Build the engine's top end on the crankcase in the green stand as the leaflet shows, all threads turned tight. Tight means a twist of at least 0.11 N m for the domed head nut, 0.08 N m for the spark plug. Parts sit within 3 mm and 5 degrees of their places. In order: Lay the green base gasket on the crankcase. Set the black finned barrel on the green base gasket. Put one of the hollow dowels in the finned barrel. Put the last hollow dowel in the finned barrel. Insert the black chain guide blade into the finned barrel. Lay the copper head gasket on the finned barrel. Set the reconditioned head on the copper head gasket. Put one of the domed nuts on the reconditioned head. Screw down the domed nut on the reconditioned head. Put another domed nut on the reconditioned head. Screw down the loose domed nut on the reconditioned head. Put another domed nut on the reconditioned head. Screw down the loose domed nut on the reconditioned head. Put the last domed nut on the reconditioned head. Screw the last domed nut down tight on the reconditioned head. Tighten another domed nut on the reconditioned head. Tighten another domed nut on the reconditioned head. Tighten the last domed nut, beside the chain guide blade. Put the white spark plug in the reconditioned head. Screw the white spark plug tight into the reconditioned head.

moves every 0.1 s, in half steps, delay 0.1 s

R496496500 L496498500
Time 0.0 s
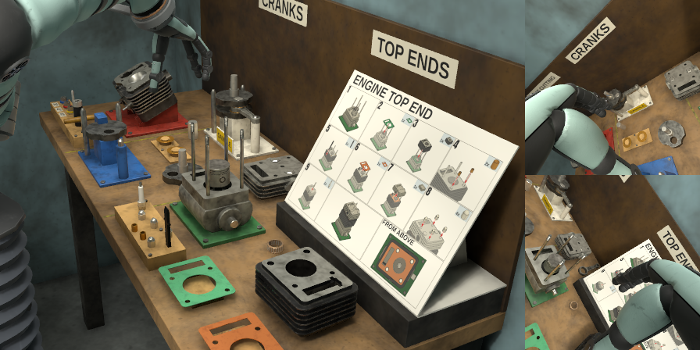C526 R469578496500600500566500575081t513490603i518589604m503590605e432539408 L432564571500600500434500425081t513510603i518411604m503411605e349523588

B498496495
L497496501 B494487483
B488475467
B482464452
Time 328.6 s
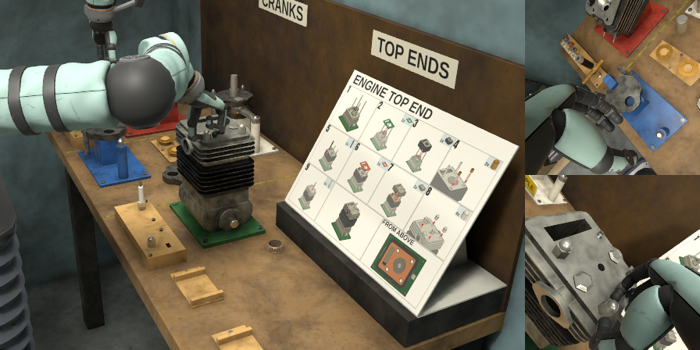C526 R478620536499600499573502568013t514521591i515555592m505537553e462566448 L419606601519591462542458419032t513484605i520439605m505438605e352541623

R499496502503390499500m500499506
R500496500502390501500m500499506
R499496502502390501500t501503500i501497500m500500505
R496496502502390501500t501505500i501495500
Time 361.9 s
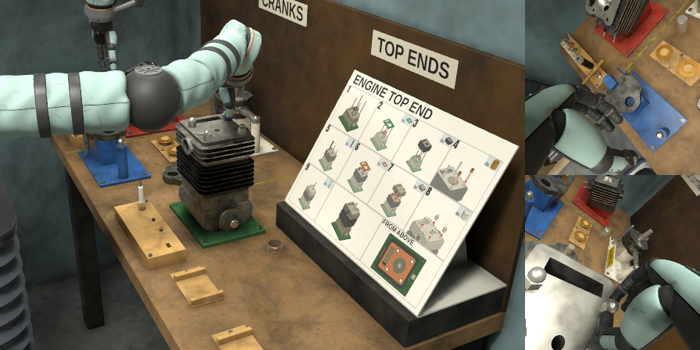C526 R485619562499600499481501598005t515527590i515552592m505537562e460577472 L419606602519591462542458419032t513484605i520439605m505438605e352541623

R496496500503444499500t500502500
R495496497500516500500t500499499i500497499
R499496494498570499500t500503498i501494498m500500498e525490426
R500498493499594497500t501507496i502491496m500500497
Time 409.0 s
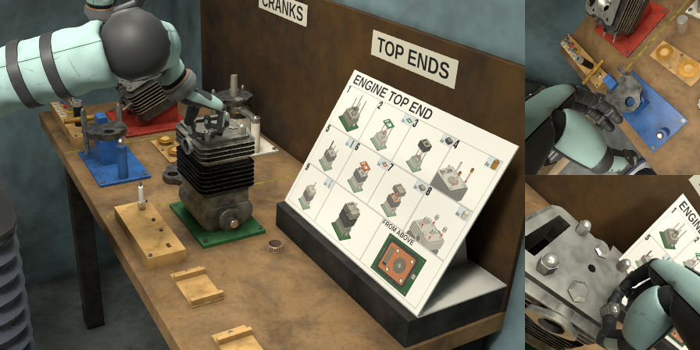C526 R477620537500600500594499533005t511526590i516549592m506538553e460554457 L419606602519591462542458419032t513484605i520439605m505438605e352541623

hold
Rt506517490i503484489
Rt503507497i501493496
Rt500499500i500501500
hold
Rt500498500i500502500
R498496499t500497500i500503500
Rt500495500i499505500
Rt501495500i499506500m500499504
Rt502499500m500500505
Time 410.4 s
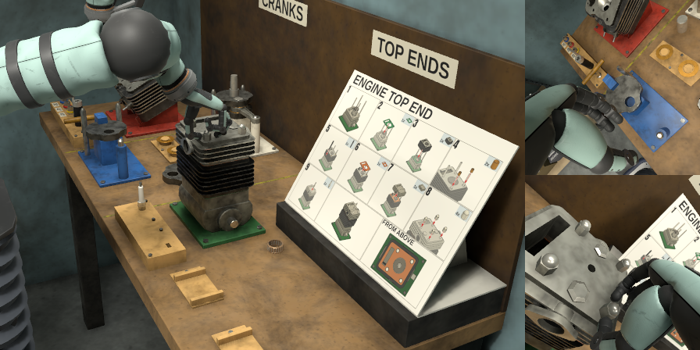C526 R477620537500600500594500533013t514521591i515557592m506537559e460554457 L419606602519591462542458419032t513484605i520439605m505438605e352541623

R510458504499488502500
R523472512500476500500m500500501
R531484515500468500500
R534494514500466500500
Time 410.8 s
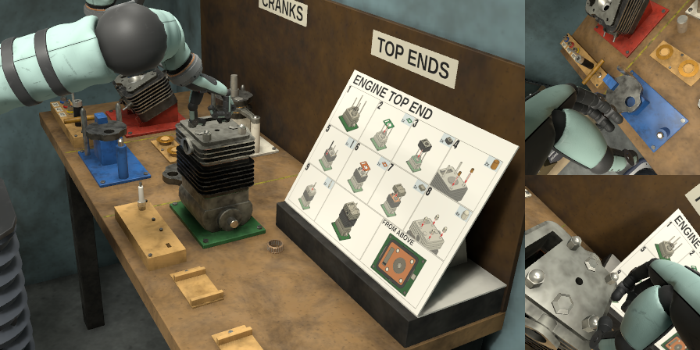C526 R480613538500600500591500542012t514522590i515557591m505536562e459552455 L419606602519591462542458419032t513484605i520439605m505438605e352541623

R535498515500466500500
R535498515502466501500
R533498516503466499500
R531498515501466498500
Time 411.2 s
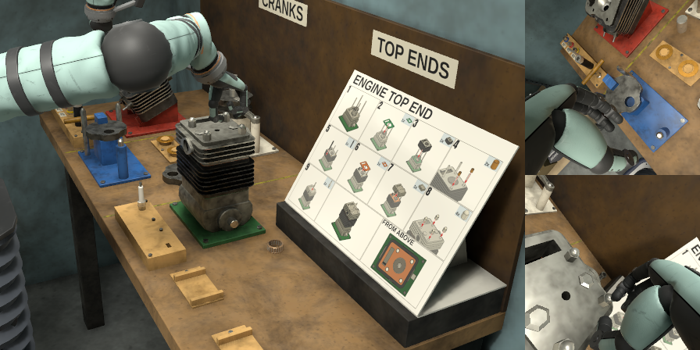C526 R488613542499600499577502564012t514522590i515557591m505537562e460557454 L419606602519591462542458419032t513484605i520439605m505438605e352541623

R522512509501474498500
R511528505501486498500
R504532500500494500500
R500528500
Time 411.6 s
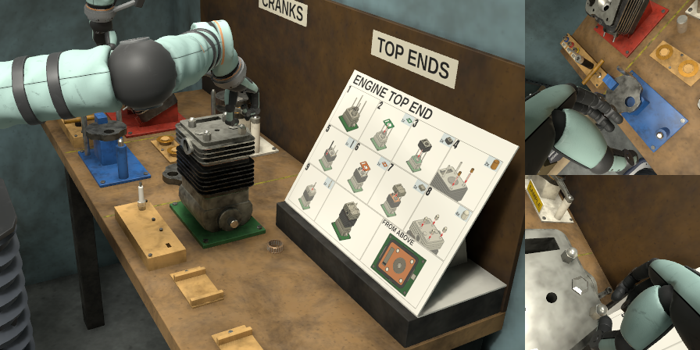C526 R493616545500600500564501577012t514522590i515557591m505537562e462563455 L419606602519591462542458419032t513484605i520439605m505438605e352541623

R497516498
R497504498
hold
hold
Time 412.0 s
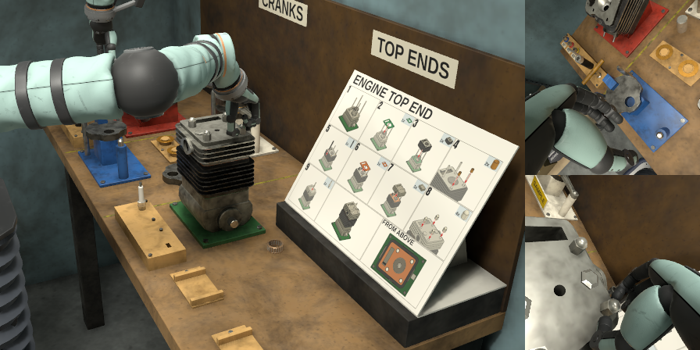C526 R493620545499600500563501578012t514522590i515557591m505537562e462565455 L419606602519591462542458419032t513484605i520439605m505438605e352541623

R498496499501500498500
R499494502t501503500i500498500
Rt501505500i500496500
Ri500496500
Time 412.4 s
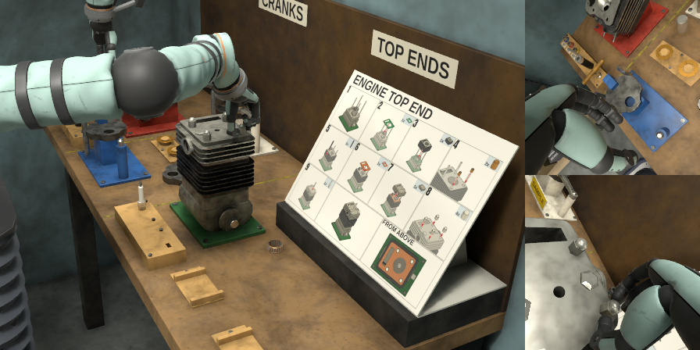C526 R494620545500600500563500578011t514523591i515556591m505537562e462565455 L419606602519591462542458419032t513484605i520439605m505438605e352541623

Rt500503500i500496500
Rt500499500i501495500
Rt500497500
Ri501495501
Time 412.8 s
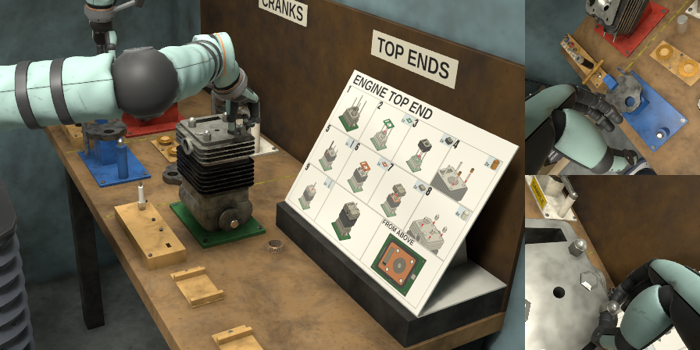C526 R494620545500600500563500578006t515525591i515551592m506537562e462565455 L419606601519591462542458419032t513484605i520439605m505438605e352541623

Rt500506497i501494497m500500499
Rt501515493i502489492m500500497
Rt502519490i503484488
R498496496501506498500m500500497
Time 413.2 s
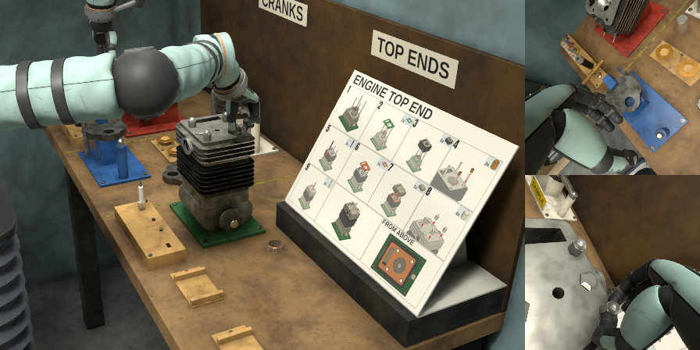C526 R494620545500600500563500578004t515526590i515549591m506537560e462565455 L419606602519591462542458419032t513484605i520439605m505438605e352541623

R496498495500546500500t503519490i504482488m500500497
R496498495500588500500
R495498497500606500500t502518490m500500497e486462574
R497498498501602498500
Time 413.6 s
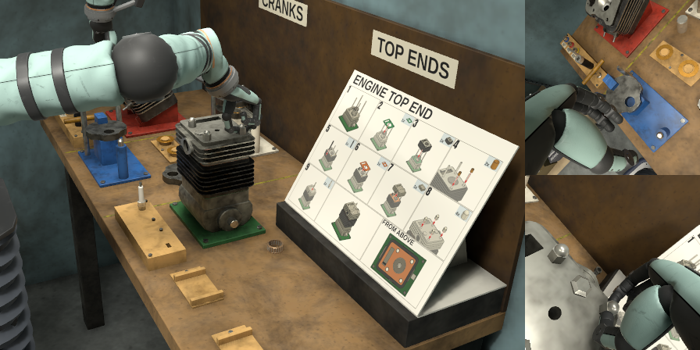C526 R493620545500600500590500543003t515527590i515549592m506537557e461562460 L419606602519591462542458419032t513484605i520439605m505438605e352541623

R497496498499564497500
Rt504518489i504482487m500500498
hold
hold
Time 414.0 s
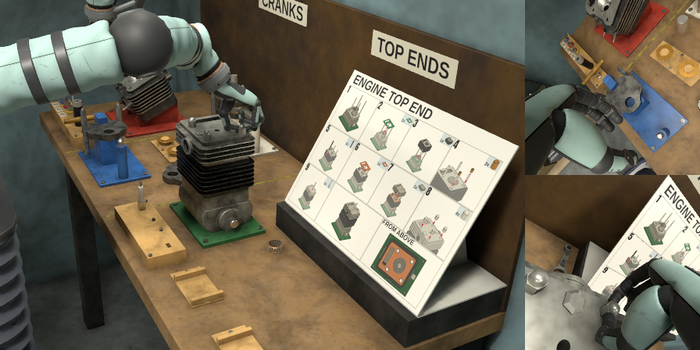C526 R493620545501600500600499506003t513527590i515549592m506537554e459557471 L419606602519591462542458419032t513484605i520439605m505438605e352541623

R498498496500532500500m500501499
R496498495500558500500
R497496498500542500500
hold
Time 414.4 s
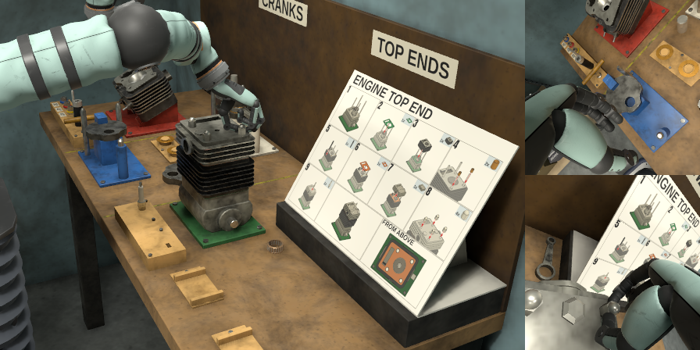C526 R493620545501600500598499481004t512527590i516550592m506538553e457556477 L419606602519591462542458419032t513484605i520439605m505438605e352541623

hold
Rt505514493i503485491
Rt502505498i501495498
Rt500499500i500501500
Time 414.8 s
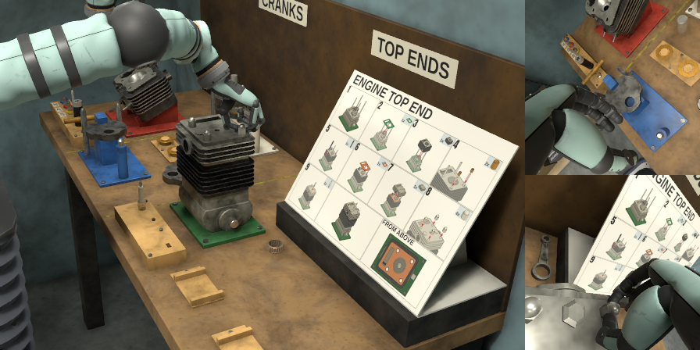C526 R493620545501600500598499479004t511527590i515550592m506538553e456556479 L419606602519591462542458419032t513484605i520439605m505438605e352541623

hold
Rt500498500i500502500
Rt500497500i500503500
Rt500494500i499507499m500500501
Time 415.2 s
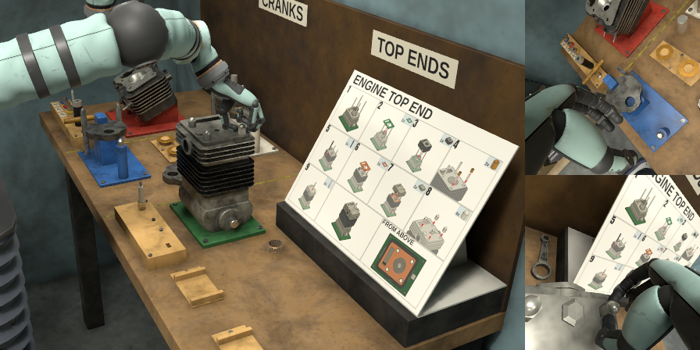C526 R493620545501600500598499479007t511526590i516552593m506538553e456556478 L419606602519591462542458419032t513484605i520439605m505438605e352541623

Rt502496500i499505499m500499505
Rt502498500m500500505
Rm500500505
R498494496t501501500m500500505
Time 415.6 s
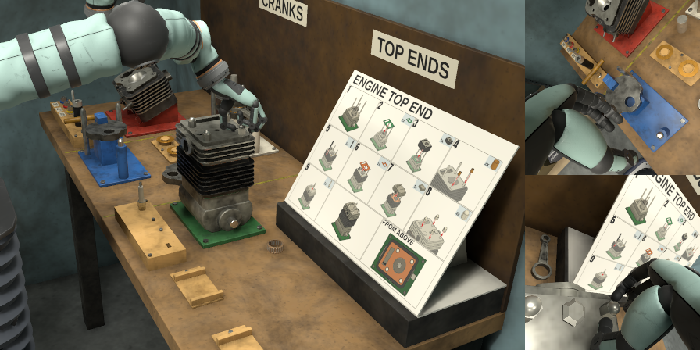C526 R493620545500600500598500479013t513521590i515557592m506537558e456556479 L419606602519591462542458419032t513484605i520439605m505438605e352541623

R498474496
R497456498500498500500
R490462501500484500500
R485474502500472500500
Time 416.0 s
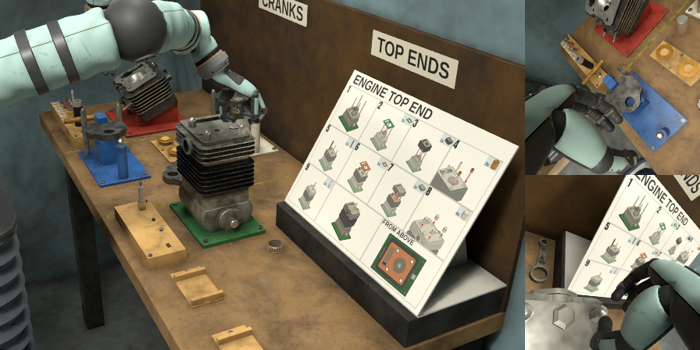C526 R493614545500600500598499481013t514522590i515557592m506537562e456553478 L419606602519591462542458419032t513484605i520439605m505438605e352541623

R485486502502466501500
R482494503502464501500
R482498503500466500500
R482498503500466500500
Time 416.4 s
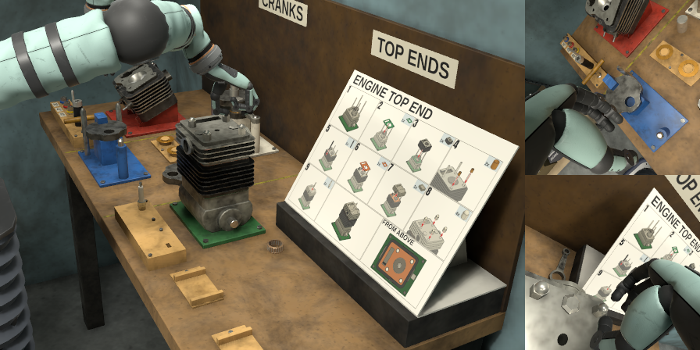C526 R489612546500600500600500507013t514522590i515557592m506537562e457553472 L419606602519591462542458419032t513484605i520439605m505438605e352541623

R482498503500464500500
R482498503502464501500
R483498504502466501500
R483496504500466500500
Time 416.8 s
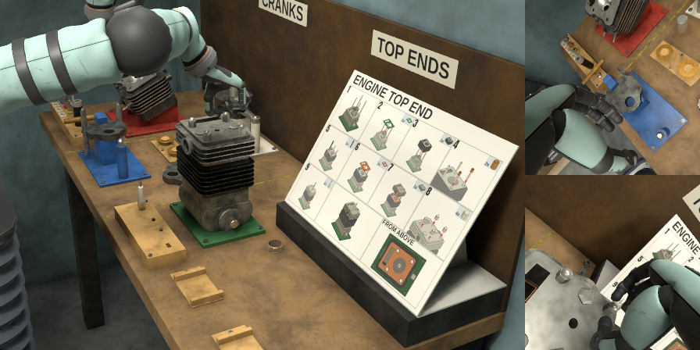C526 R485612548500600500593499537013t514522590i515557592m506537562e459555464 L419606602519591462542458419032t513484605i520439605m505438605e352541623

R482498503500464500500
R481496504502464501500
R481498504502466501500
R483498504500466500500e503508488
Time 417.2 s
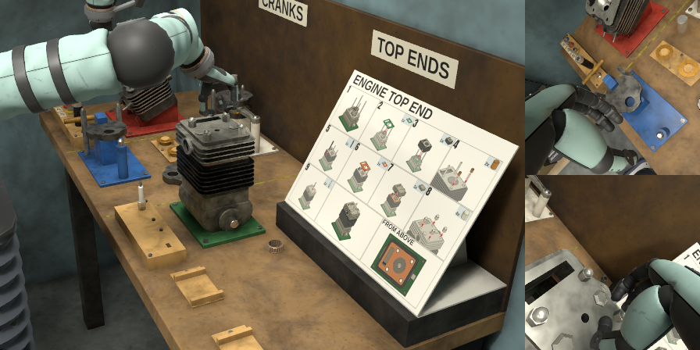C526 R482612549500600501582499558013t514522590i515557592m506537562e460557461 L419606602519591462542458419032t513484605i520439605m505438605e352541623

R482498503500466500500
R482496503500466500500
R483496504500464500500
R481496504502464501500
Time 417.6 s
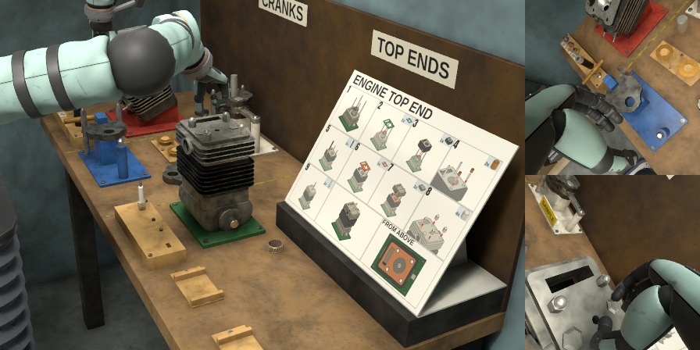C526 R478612550501600500563499577013t514522590i515557592m506537562e461559457 L419606602519591462542458419032t513484605i520439605m505438605e352541623

R481498504502466501500
R483498504500466500500
R483498504500464500500
R481496504500464500500
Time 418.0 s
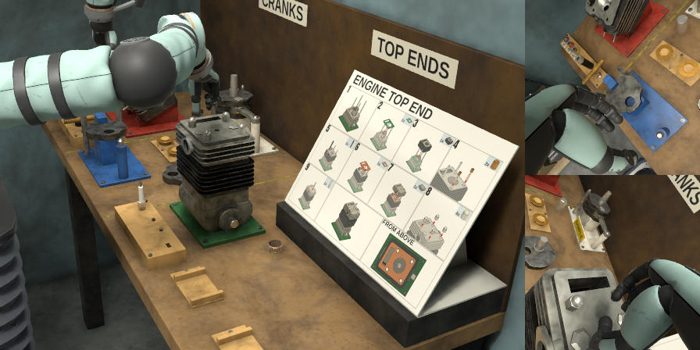C526 R474612551500600501540499592013t514522590i515557592m506537562e462562456 L419606602519591462542458419032t513484605i520439605m505438605e352541623

R482498503500464500500
R481496504500464500500
R481498504500466500500
R483502504500468500500
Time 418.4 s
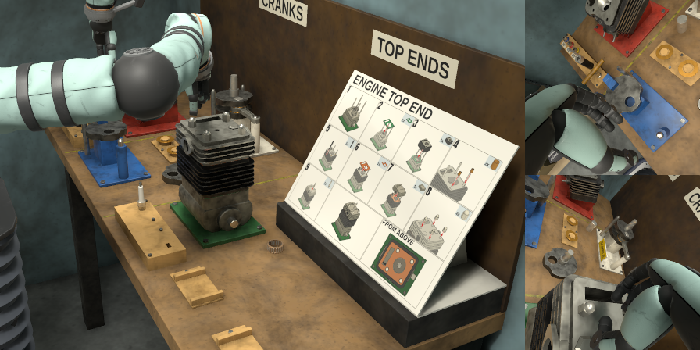C526 R471612553500600501514499599013t514522590i515557592m506537562e462566456 L419606602519591462542458419032t513484605i520439605m505438605e352541623

R487514501500476500500
R491528499499486502500
R496532500
R498528499
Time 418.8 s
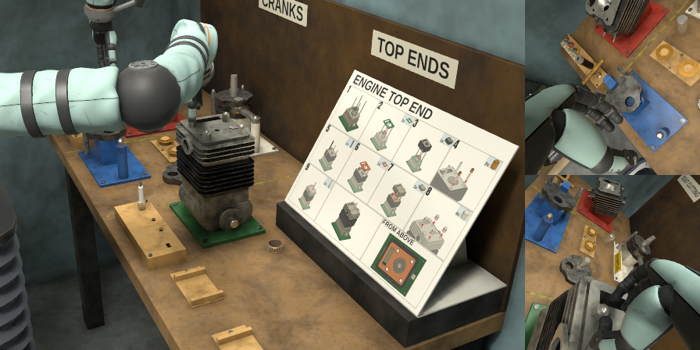C526 R468617553499600500498500600013t514522590i515557592m506537562e462571457 L419606602519591462542458419032t513484605i520439605m505438605e352541623

R497516498
R497502498501500498500
hold
hold
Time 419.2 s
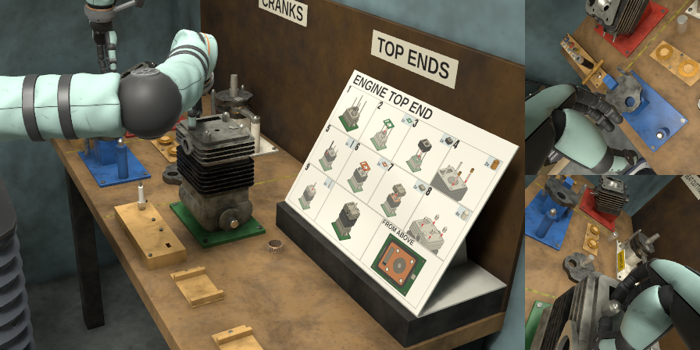C526 R468620553500600501498499600013t514522590i515557592m506537562e463573457 L419606602519591462542458419032t513484605i520439605m505438605e352541623

R500496500
R502496501t501502500i500497500
Rt501505500i500495500
hold
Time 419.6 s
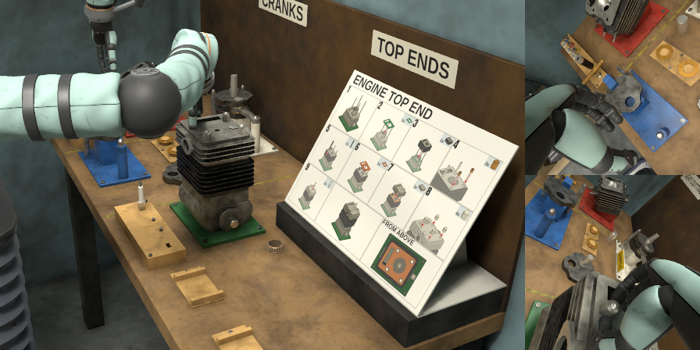C526 R469620554500600500498500600011t514523590i515556592m506537562e463573457 L419606602519591462542458419032t513484605i520439605m505438605e352541623

Ri500495500
Rt500499500i501495500
Rt500497500i501495500
Rt500501499i500497499
